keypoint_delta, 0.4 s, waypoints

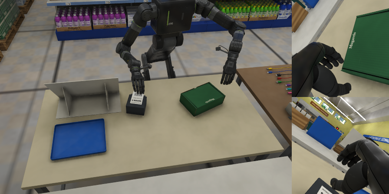R -5 910 954, 13 71 -70, 13 -71 -69, 40, tips 14 19 124, 21 74 125, 4 74 125, -12 75 121, -27 77 109. L 538 895 1073, 0 100 0, 33 0 94, 48, tips 15 -15 125, 21 -78 126, 4 -78 125, -13 -79 122, -27 -81 109. Base. Camera 1843, 2 71 71, 100 -2 0

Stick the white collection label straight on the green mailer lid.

R500500499501498497500504504t499500501i500500500l500500500 L500501499499499496502499505t500500500m500501500r500500500l500500500 B499610385
